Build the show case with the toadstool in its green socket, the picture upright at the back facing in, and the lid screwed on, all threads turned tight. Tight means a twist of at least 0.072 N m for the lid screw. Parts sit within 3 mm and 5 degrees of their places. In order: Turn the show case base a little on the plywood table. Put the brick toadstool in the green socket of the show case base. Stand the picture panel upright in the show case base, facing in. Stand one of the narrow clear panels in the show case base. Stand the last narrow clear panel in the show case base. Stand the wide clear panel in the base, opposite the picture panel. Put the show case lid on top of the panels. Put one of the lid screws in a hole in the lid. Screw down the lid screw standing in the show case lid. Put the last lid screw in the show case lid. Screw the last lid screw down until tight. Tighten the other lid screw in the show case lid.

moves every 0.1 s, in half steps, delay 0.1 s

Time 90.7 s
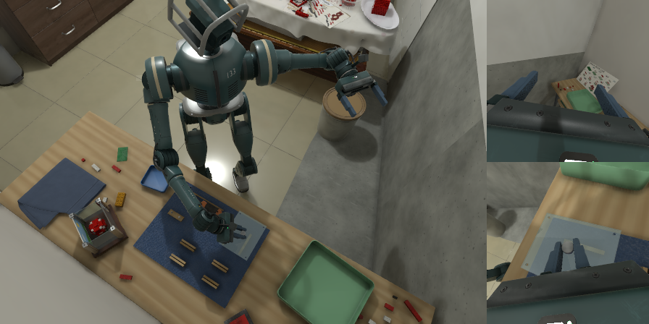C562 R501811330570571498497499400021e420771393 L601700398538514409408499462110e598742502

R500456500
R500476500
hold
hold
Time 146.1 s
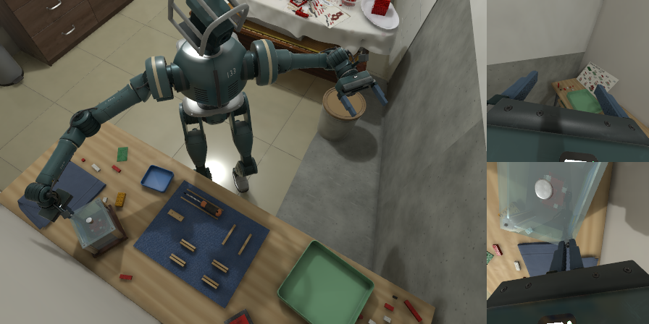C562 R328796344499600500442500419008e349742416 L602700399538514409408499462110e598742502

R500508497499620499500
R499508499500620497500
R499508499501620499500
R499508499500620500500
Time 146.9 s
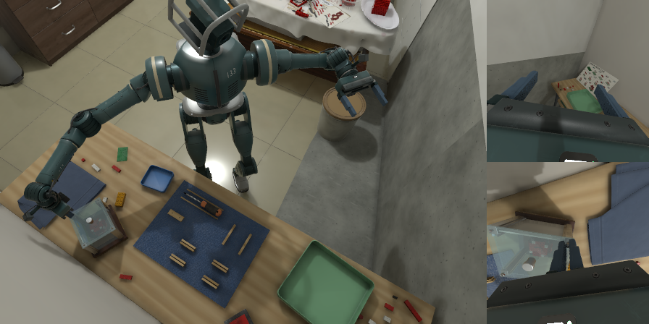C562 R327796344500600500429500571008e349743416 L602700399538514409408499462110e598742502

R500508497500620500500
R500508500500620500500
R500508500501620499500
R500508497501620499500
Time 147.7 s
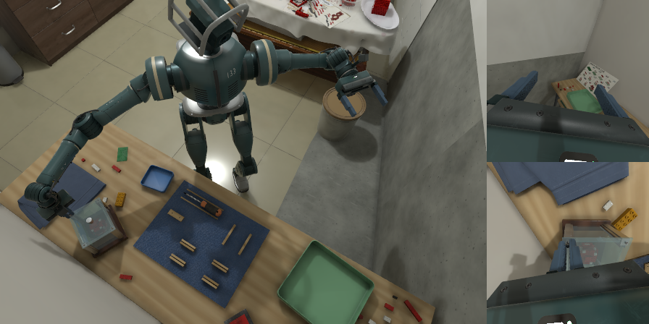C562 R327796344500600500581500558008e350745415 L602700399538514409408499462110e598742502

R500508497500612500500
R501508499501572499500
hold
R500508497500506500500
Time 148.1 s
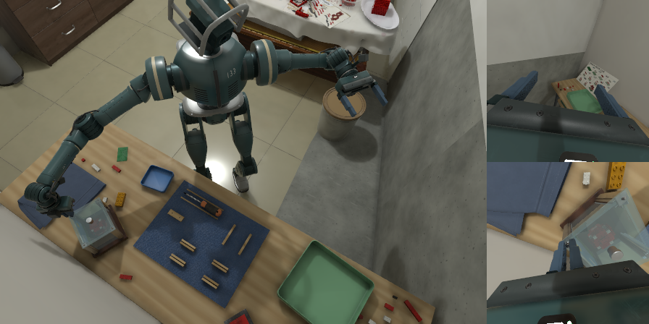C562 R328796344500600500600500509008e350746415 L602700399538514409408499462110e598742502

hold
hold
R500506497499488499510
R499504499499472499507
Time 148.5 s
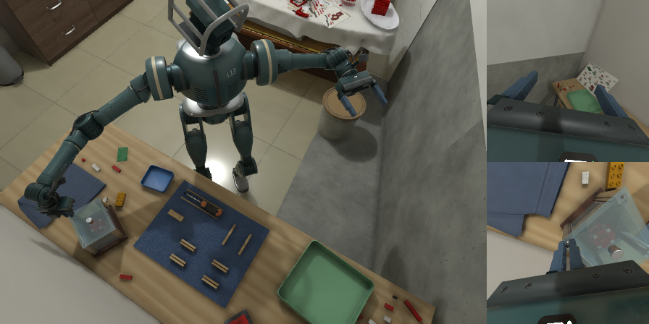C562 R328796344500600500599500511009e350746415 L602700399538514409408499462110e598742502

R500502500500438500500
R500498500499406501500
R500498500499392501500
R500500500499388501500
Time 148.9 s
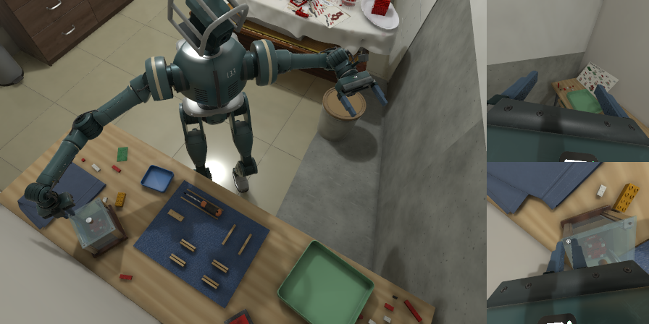C562 R328797344500600500576500565015e349745416 L602700398538514409408499462110e598742502

R500500500500388500500
R500500500500388500500
R500500500500388503500
R500500500500388503500
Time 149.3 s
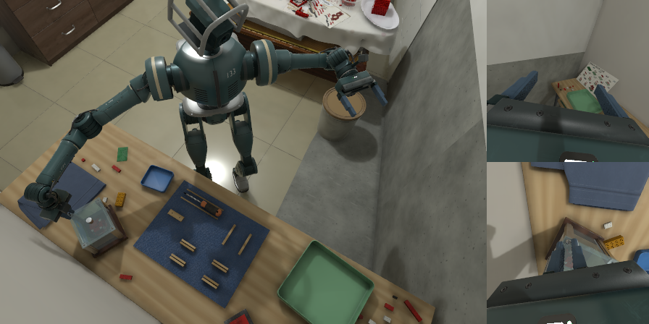C562 R328797344500600500505500600015e349744416 L602700398538514409408499462110e598742502

R500500500500388500500
R500500500500388500500
R500500500500386500500
R500500500500386500500
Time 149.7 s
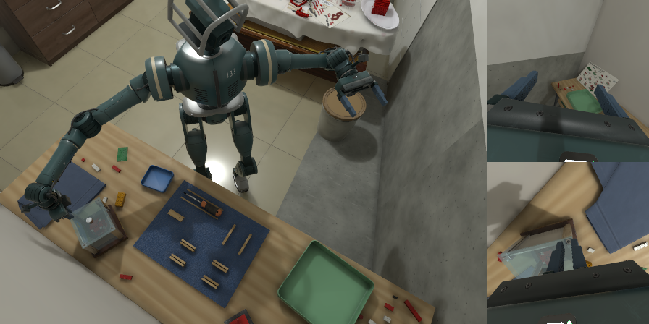C562 R328796344500600500430500571015e349743416 L601700398538514409408499462110e598742502

R500500500500388500500
R500500500499388501500
R500500500499388501500
R500502500500388500500
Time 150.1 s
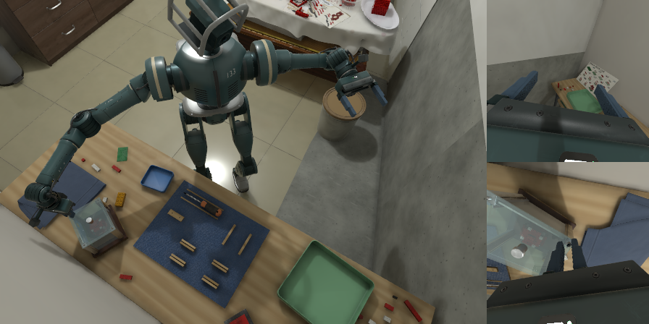C562 R328797344500600500400500497015e348742416 L601700398538514409408499462110e598742502

R499500499500388500500
R500500500500388500500
R500500500499388501500
R500500500500388500500
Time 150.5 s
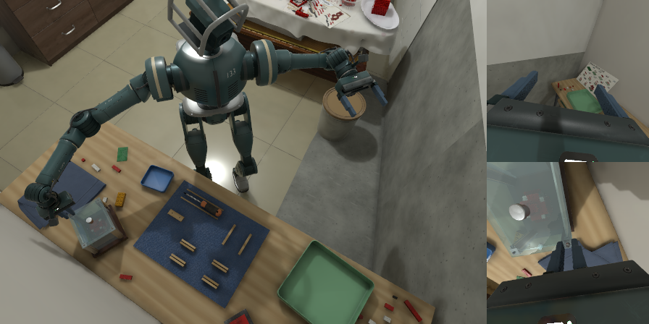C562 R328797344500600500434500425015e348742416 L601700398538514409408499462110e598742502

R500500500500388500500
R500500500500388500500
R500500500499388501500
R500500500499388501500
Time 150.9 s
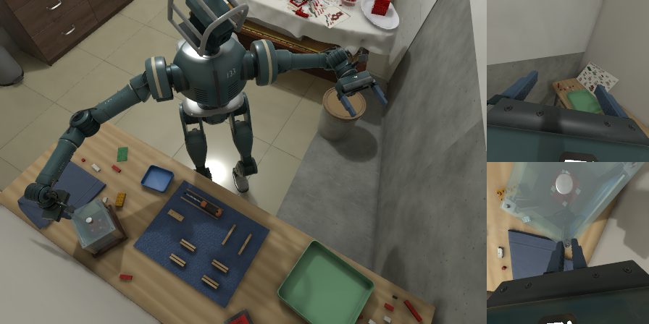C562 R327796344500600500510500400015e348741416 L602700398538514409408499462110e598742502

R500500500500388500500
R500500500500396500500
R500500500500432500500
R500500500
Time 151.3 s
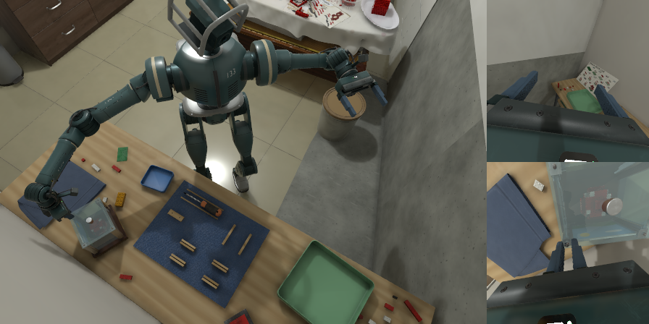C562 R327796344500600500571500430015e348741416 L602700398538514409408499462110e598742502

hold
hold
R500500500501512501485
R500500503501528501500
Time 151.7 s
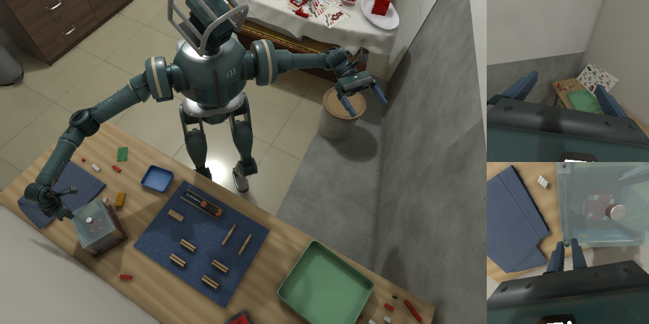C562 R327797344500600500570500429014e348741416 L601700398538514409408499462110e598742502

R500500503500564500500
R503500500499600499500
R503500500499618499500
R503500500500620500500
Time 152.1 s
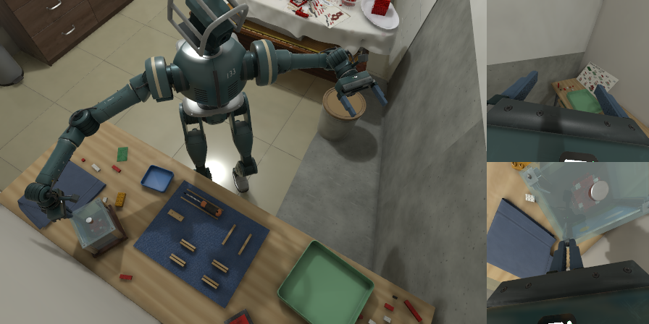C562 R327797344499600500515500401008e348741417 L601700398538514409408499462110e598742502

R503500500501620499500
R503500500500620497500
R503500500499622499500
R503500500499620499500
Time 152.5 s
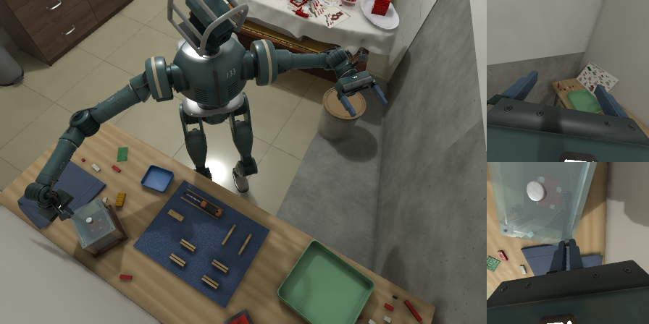C562 R327797344499600500433500426008e348742416 L601700398538514409408499462110e598742502

R503500500500620497500
R503500500501620499500
R503500500501620499500e505512497
R503500500500620500500
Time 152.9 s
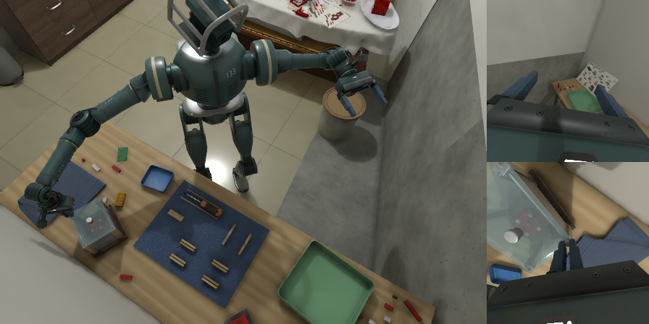C562 R327797344500600501400500503008e348743416 L601700398538514409408499462110e598742502

R503500500499620499500
R503500500499620499500
R503500500500620497500
R503500500501620499500
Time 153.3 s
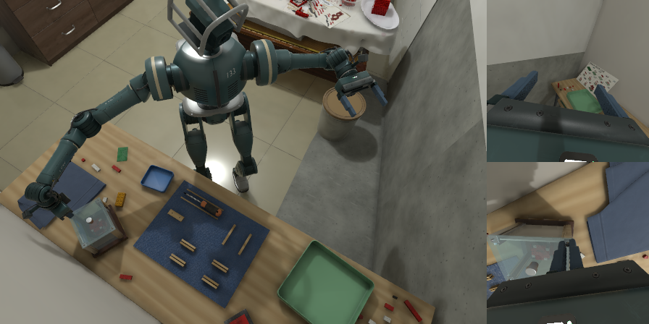C562 R327797344500600500439500579008e349744416 L601700398538514409408499462110e598742502

R503500500501620499500
R503498500500620500500
R501498499499620499500
R501498499499620499500
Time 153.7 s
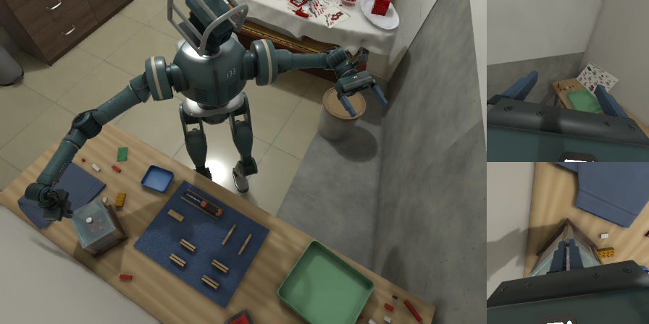C562 R327797344499600500522500598008e349744416 L601700398538514409408499462110e598742502

R501498499499620499500
R501498499499620499500
R501498499499620499500
R501498499499612499500
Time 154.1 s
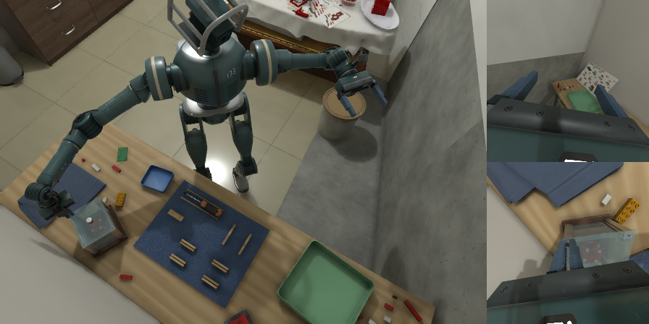C562 R327797344499600500589500545008e349745416 L601700398538514409408499462110e598742502

R501498499499570499500
R501498499500526500500
hold
hold
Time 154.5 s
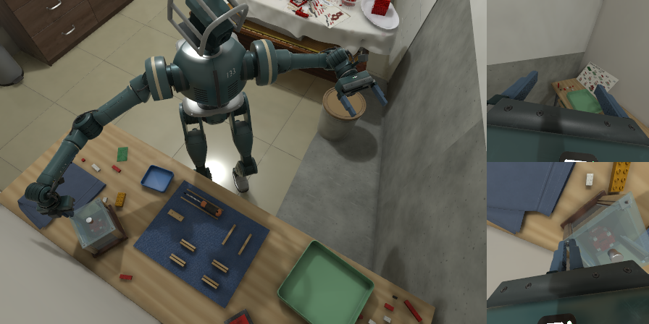C562 R327797344499600501599501515008e349746416 L601700398538514409408499462110e598742502

R503498500499488499510
R503498500499470499507
R501498499500434500500
R499500499501400501500
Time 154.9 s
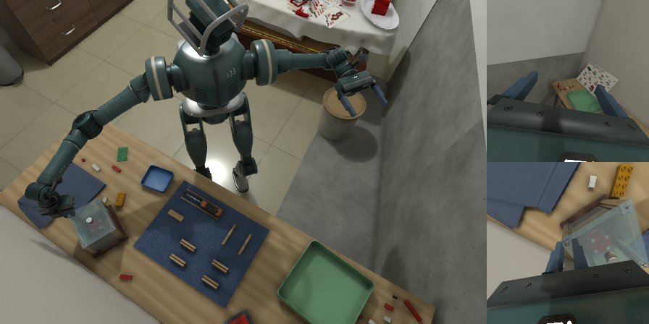C562 R328796344500600500592500538015e349745416 L602700398538514409408499462110e598742502

R499502501501384501500
R499502501500380500500
R500500500500380500500
R500500500500380500500
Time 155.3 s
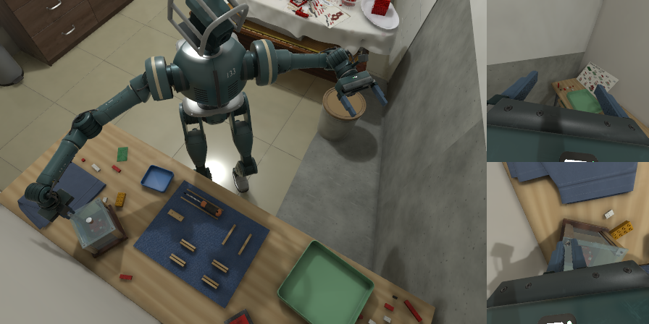C562 R328797344500600500531500595015e349744416 L601700398538514409408499462110e598742502

R499500501499380501500
R499500501499380501500
R500500500500380500500
R501500499500380500500
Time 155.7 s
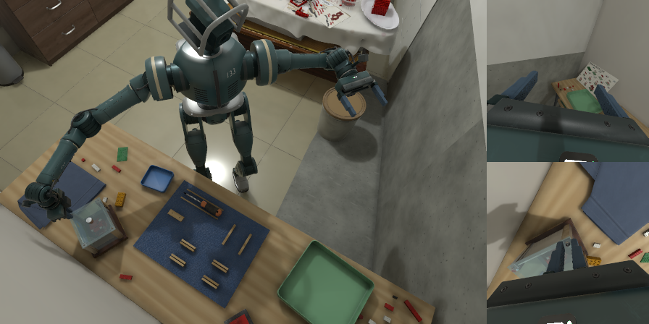C562 R327797344500600500447500585015e349743416 L601700398538514409408499462110e598742502

R501500499500380500500
R500498500499378501500
R500500500499380501500
R499500501499380501500
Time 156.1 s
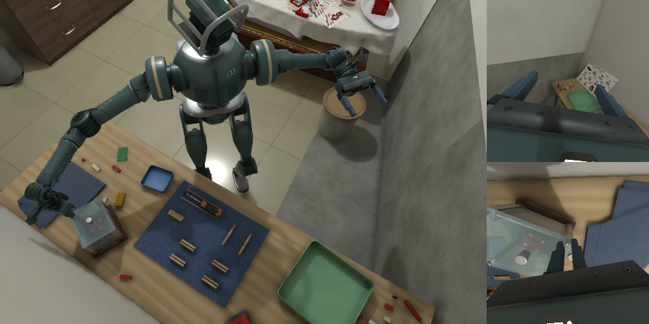C562 R328797344500600500401500513015e348742416 L602700398538514409408499462110e598742502

R500500500501380501500
R500500500501380501500
R500500500500380500500
R499500501500380500500
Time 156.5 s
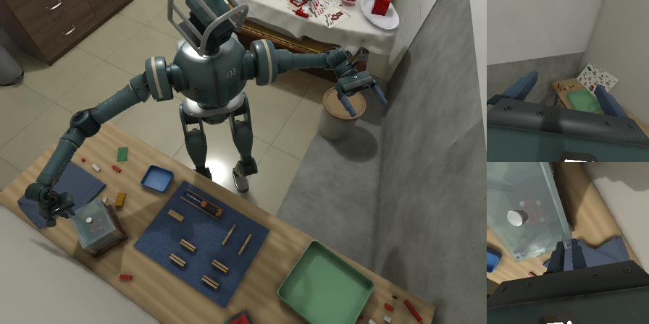C562 R328797344500600500427500432015e348742416 L602700398538514409408499462110e598742502

R500500500500380500500
R500500500500380500500
R500500500500380500500
R500500500499380501500
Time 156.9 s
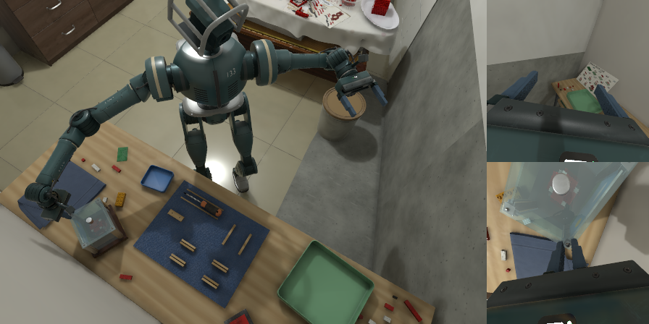C562 R327797344500600500506500400015e348741416 L602700398538514409408499462110e598742502

R500500500499380501500
R500500500500388500500
R501500499500428500500
hold
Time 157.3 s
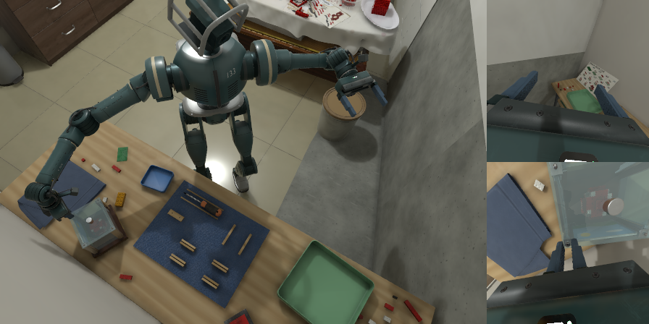C562 R328797344500600500572500430015e348741417 L601700398538514409408499462110e598742502

hold
hold
R499500501500512500485
R499500501500530500500
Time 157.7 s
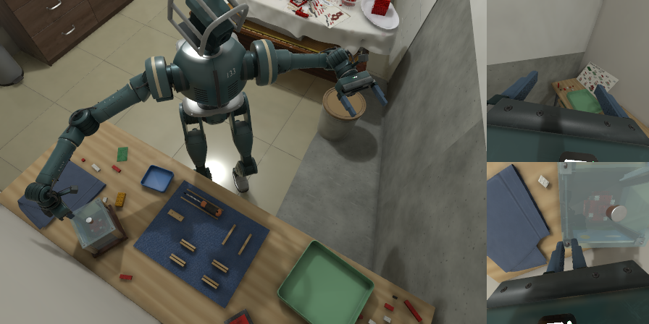C562 R328797344500600500571500429014e348741417 L602700398538514409408499462110e598742502

R499500501501566499500
R500500500501598499500
R500500500500616500500
R500500500500622500500
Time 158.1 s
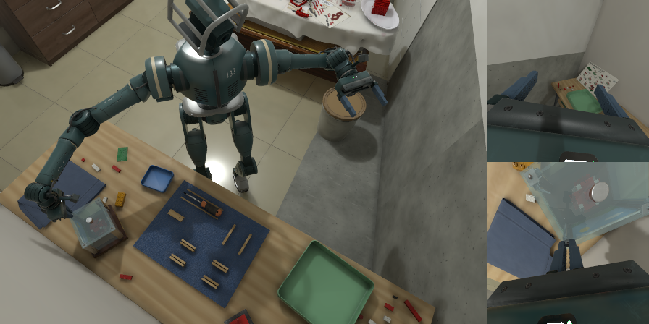C562 R327797344500600500515500401008e348741417 L602700398538514409408499462110e598742502

R500500500500620500500
R500498500500620500500
R501498501501620499500
R501498501501620499500
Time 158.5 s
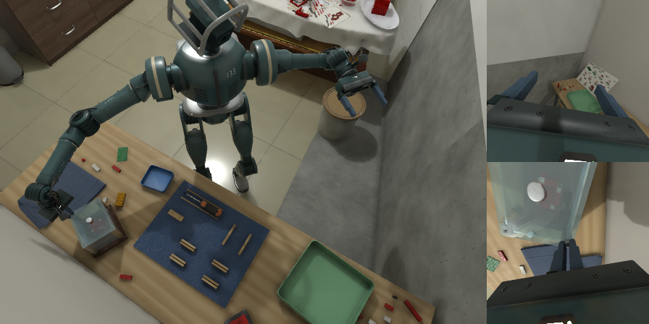C562 R327797344500600500433500426008e348741416 L601700398538514409408499462110e598742502

R501498501500620500500
R501498501500622500500e501510501
R501498501500622500500
R501498501500620500500
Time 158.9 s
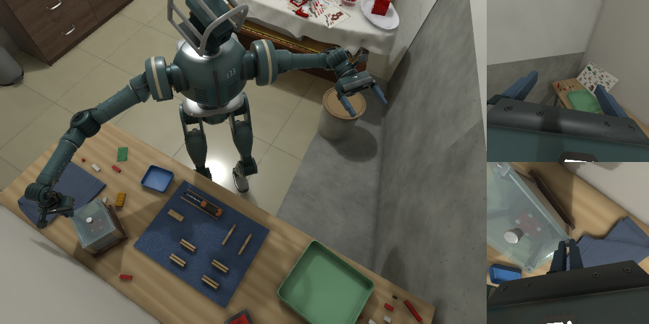C562 R327797344499600500400499504008e348743416 L601700398538514409408499462110e598742502

R501498501499620499500
R501498501499620499500
R503498500501620499500
R503498500501620499500
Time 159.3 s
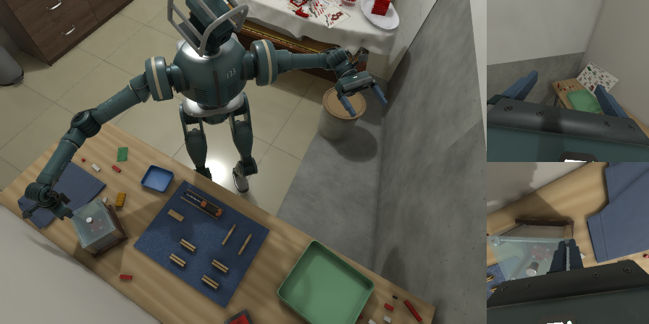C562 R327797344499600500440499580008e349744416 L601700398538514409408499462110e598742502

R503498500500620497500
R503498500499620499500
R503498500500620500500
R503498500500620500500
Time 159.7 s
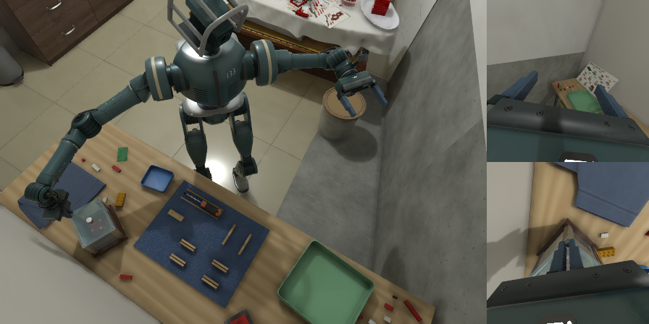C562 R327797344499600501523500597008e349744416 L601700398538514409408499462110e598742502

R503498500499620499500
R501498499499622499500
R503498497499620499500
R503498497499612499500
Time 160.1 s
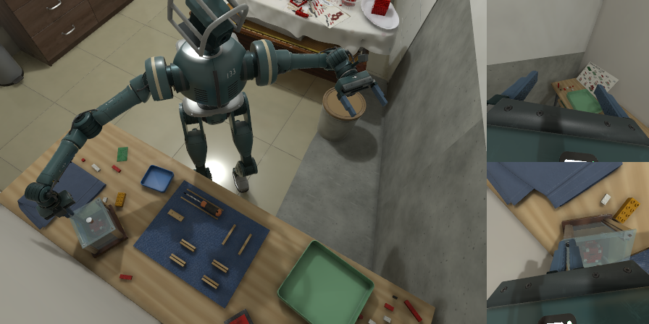C562 R327797344499600501590500544008e349745416 L601700398538514409408499462110e598742502

R503498497499572499500
R501498499499528499500
hold
hold
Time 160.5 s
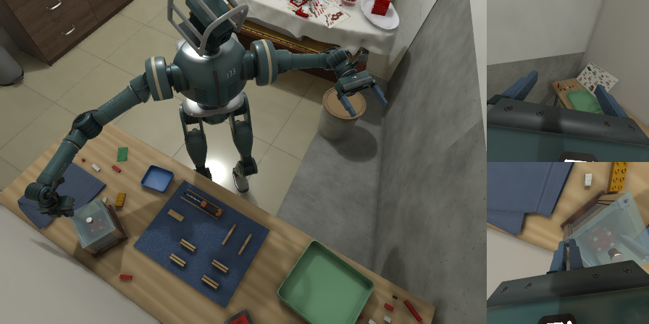C562 R327797344500600500599500513008e349745416 L601700398538514409408499462110e598742502

R501498499500486500510
R501498499500470500507
R501498499500438500500
R500500500500406500500
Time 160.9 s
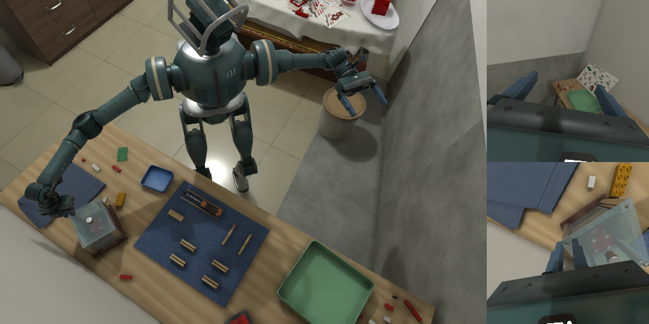C562 R328797344500600501593500536015e349745416 L602700398538514409408499462110e598742502

R497500500500392500500
R497500500499388501500
R500500500499388501500
R501500501500388500500
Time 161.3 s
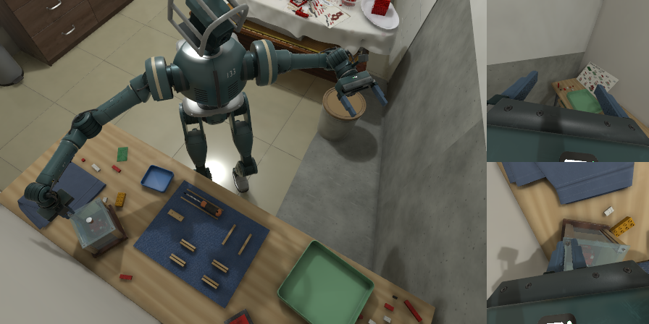C562 R327797344500600500539500592015e349744416 L602700398538514409408499462110e598742502

R500500500500388500500
R500500500500388500500
R500500500499388501500
R500500500499388501500
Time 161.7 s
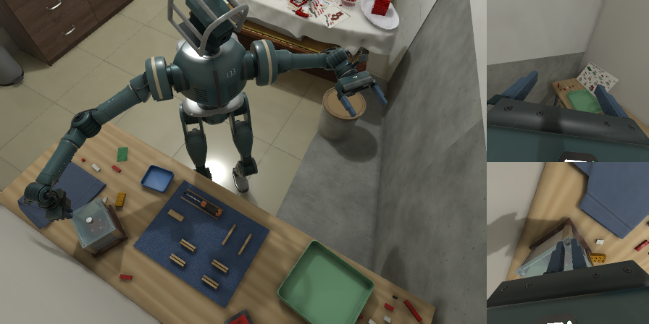C562 R327797344500600500459500591015e348743416 L602700398538514409408499462110e598742502

R500500500500388500500
R500500500500388500500
R500500500500388500500
R500500500499388501500
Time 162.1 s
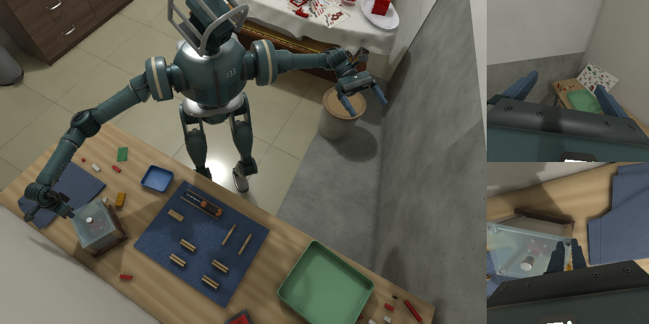C562 R327797344500600500405500533015e348742416 L602700398538514409408499462110e598742502

R500500500499388501500
R500500500500388500500
R500500500500388500500
R500500500500388500500
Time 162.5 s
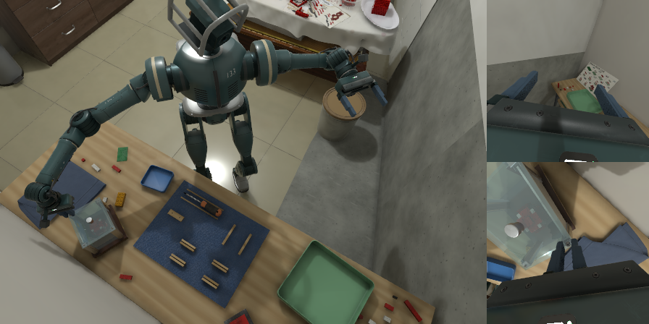C562 R328797344500600500412500453015e348742416 L602700398538514409408499462110e598742502

R500500500499388501500
R500500500499388501500
R500500500501386501500
R500500500500386500500
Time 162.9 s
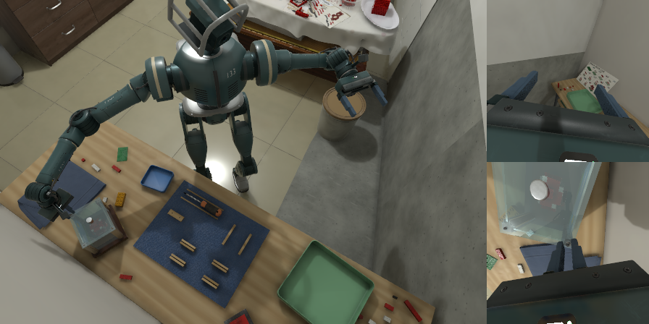C562 R327797344500600500475500403015e348741417 L601700398538514409408499462110e598742502

R501500499500388500500
R499500501500390500500
R500500500500388500500
R500500500500396500500
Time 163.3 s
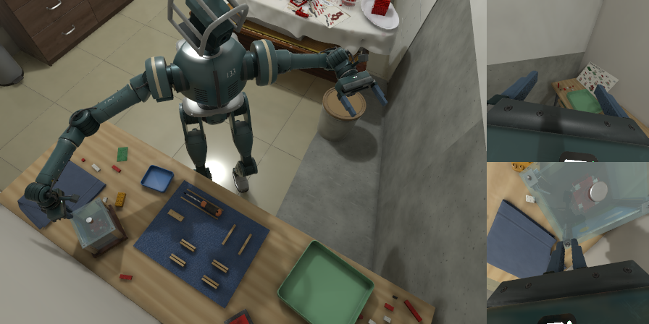C562 R327797344500600500553500415015e348741416 L602700398538514409408499462110e598742502

R500500500500434500500
R500500500500476500500
hold
hold
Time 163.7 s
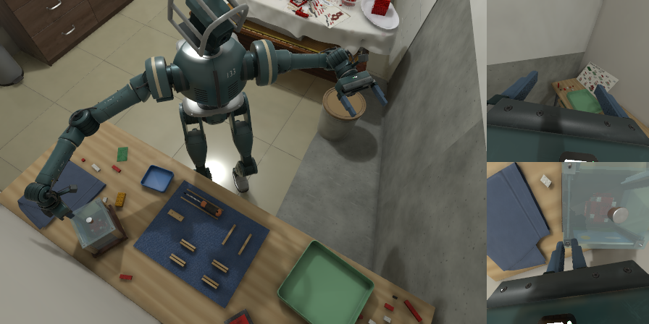C562 R327797344500600500576500434015e348741416 L601700398538514409408499462110e598742502

R500500500499512501486
R501500501499528501500
R501500501500562500500
R500500500501594499500
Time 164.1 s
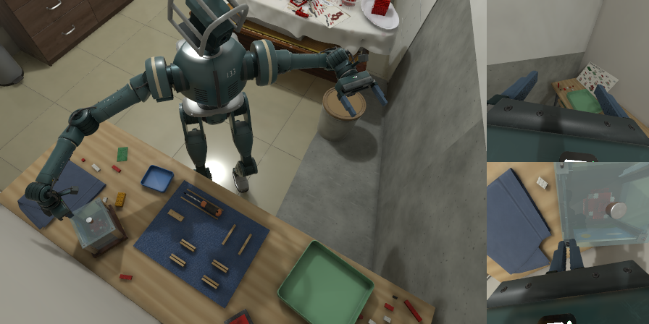C562 R327797344499600500558500419008e347741417 L601700398538514409408499462110e598742502

R500500500501610499500
R500500500500612500500
R500500500500614500500
R501500501500614500500
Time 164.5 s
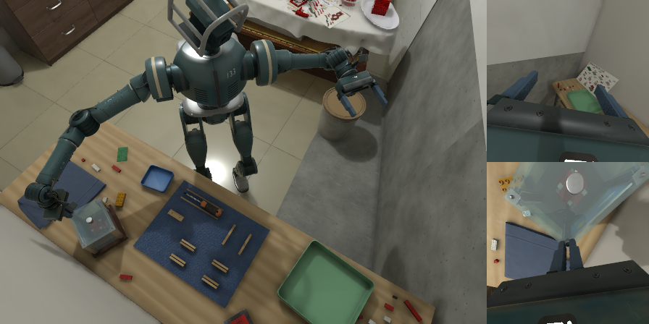C562 R327797344500600500481500402008e348741416 L601700398538514409408499462110e598742502

R501500501500614500500
R501500501499612499500
R501500501499612499500
R501500501501614499500
